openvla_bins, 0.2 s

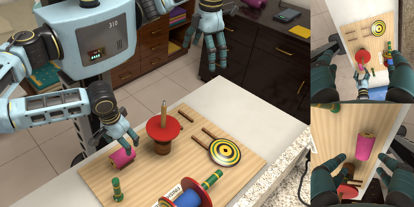R -106 122 824, 14 62 77, -80 -40 46, 67, tips 19 -42 131, 19 42 131, -19 41 131, -19 -41 131. L 139 -143 740, 0 74 67, 44 60 -66, 112, tips 18 69 130, 19 -69 129, -19 -69 130, -19 69 129. Base. Camera 769, 1 -73 -68

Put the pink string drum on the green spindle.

126 131 130 116 132 152 153 128 128 128 128 128 128 128 128 128 128 128 128 129 128 128 128 128 128 255 128 128 128 128 128 128 128 128 128 128 128 128 128 128 128
